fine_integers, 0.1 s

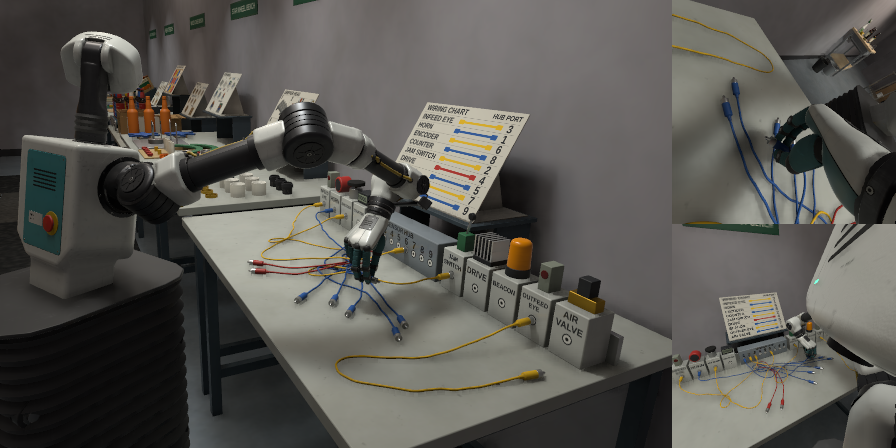R 379 -512 71, 0 0 -100, -100 3 0, 9, tips 15 34 124, 23 59 125, 6 58 125, -10 42 56, -22 42 51. Base. Camera -577 -1031 522, 81 51 -29, 54 -84 3
37939,-51156,7115,-21821,22560,33,940,1472,3419,12399,2325,5897,12484,573,5821,12523,-1008,4218,5636,-2177,4153,5116,0,0,0

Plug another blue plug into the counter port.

38783,-50300,7325,-24825,19218,37,0,1632,5510,11603,2171,4925,12127,545,4886,12065,-1054,4168,5686,-2113,4066,5183,-3,-4,3
